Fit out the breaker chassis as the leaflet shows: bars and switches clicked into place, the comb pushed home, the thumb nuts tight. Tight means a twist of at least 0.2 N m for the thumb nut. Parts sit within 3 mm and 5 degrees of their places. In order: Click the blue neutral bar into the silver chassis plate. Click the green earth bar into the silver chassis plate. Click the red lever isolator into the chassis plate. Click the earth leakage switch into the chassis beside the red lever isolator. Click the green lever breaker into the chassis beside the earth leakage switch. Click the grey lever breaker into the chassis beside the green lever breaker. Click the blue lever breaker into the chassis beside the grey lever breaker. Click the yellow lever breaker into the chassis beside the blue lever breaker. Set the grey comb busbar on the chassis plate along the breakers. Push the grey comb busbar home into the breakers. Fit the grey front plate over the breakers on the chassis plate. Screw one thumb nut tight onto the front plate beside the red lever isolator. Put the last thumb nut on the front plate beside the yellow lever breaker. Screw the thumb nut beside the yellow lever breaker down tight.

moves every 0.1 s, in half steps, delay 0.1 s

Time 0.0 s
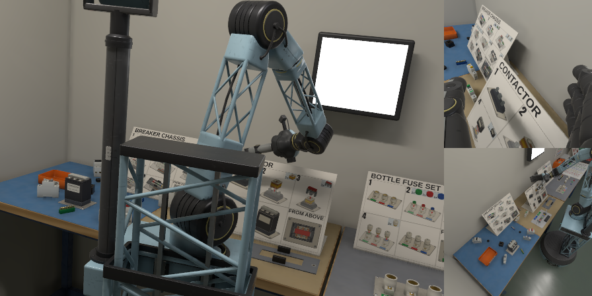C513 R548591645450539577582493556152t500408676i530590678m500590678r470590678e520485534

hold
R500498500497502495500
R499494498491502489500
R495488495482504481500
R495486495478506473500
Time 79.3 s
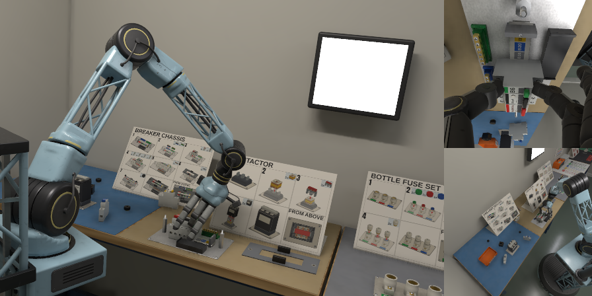C513 R492650603464592514463500407038t500468675i530595676m500529677r470595676e433509575

R498522501
R498524499
hold
hold
R498512499499500502500t500518494m500471490
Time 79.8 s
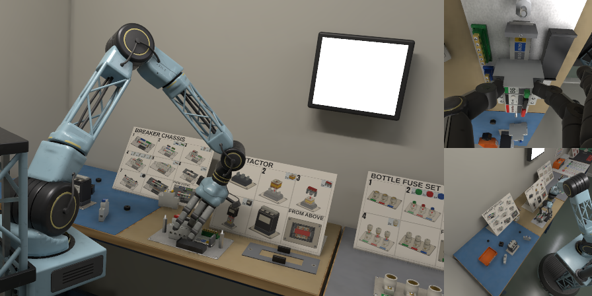C513 R492651603464592515463500407037t500469674i530595676m500529677r470595676e433509575

R500500500t500501500m500499500
R500498500t500499500m500500501
R500496500
R500492500t500500499m500499500
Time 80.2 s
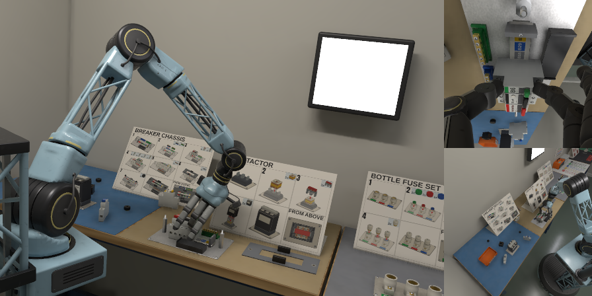C513 R492650603463592514463500407042t500467675i530595676m500532678r470595676e433509574

R500486500t500500499m500500499
R498466499502500499500t500496500i500502499m500504499r500502499
R491448502503498497500t500491501i500515492m500508500r500515492
R465446513507492489500t500492501i500519489r500520489
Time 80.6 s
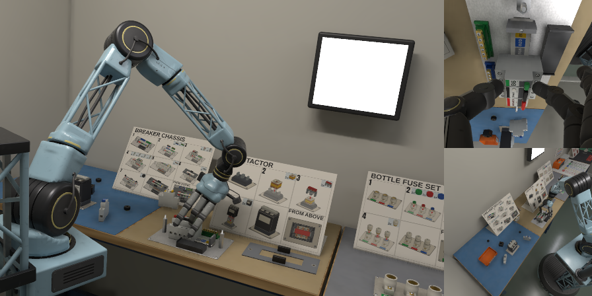C513 R492645603464592515463501407045t500465674i530596676m500533677r470595676e432507572

R439460525511486482500i500519489r500520488
R421472532515482477500i500515489r500516489
R416480533516482473500t500499501i500512491r500511491
R416486535516480473500i500508493r500508494
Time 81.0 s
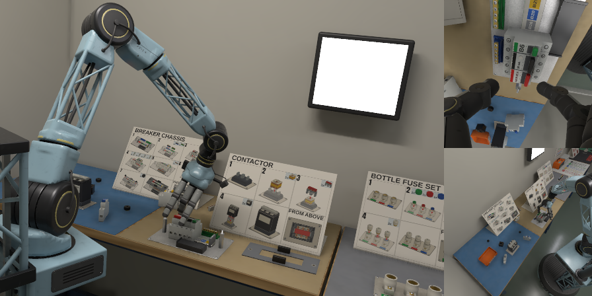C513 R480638608475595520473513404058t500459675i530618663m500540678r470619662e420497561

R414488535515480475500
R414488535513478475500i500502498r500504496
R411486536511478476500r500502498
R407488539511476476500
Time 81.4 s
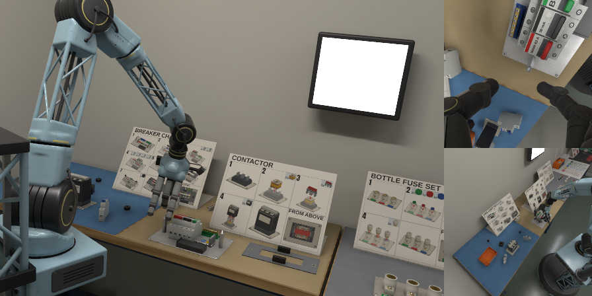C513 R463635615489596527492526404059t500458676i530624657m500540678r470624658e408489545

R406490541510474478500
R404492540508472479500
R404492540507472481500
R404494542507470483500
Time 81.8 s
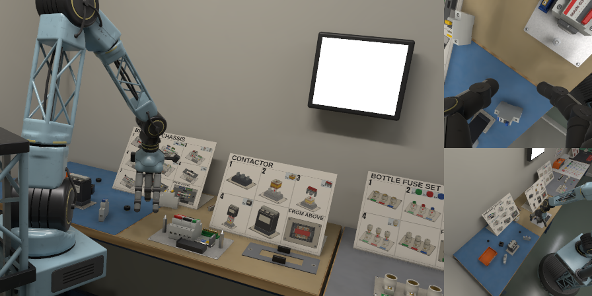C513 R443633624499595531514531406059t500458676i530624657m500540678r470625657e401485534

R407494539506470485500
R418494534503474488500
R437496526503474490500
R465498515500452484500
